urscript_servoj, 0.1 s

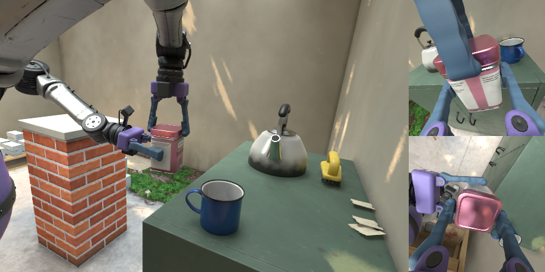R joints -18 121 18 115 117 -75 18, 399 -388 153, 0 1 -100, 23 -97 -1, 81. L joints 87 -23 -115 71 146 21 135, 397 -382 96, 23 -96 -15, -97 -23 0, 87. Torso joints 235. Camera -89 -726 299, 87 42 -26, 45 -89 7
servoj([-0.3202, 2.1200, 0.3177, 2.0094, 2.0367, -1.3109, 0.3184]) # right
rq_move(49) # right
servoj([1.5250, -0.3970, -1.9984, 1.2417, 2.5435, 0.3739, 2.3476]) # left
rq_move(34) # left
set_torso([0.235])

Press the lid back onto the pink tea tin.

servoj([-0.3195, 2.1203, 0.3181, 2.0089, 2.0374, -1.3117, 0.3180]) # right
rq_move(102) # right
servoj([1.5264, -0.3981, -2.0008, 1.2415, 2.5465, 0.3725, 2.3471]) # left
rq_move(1) # left
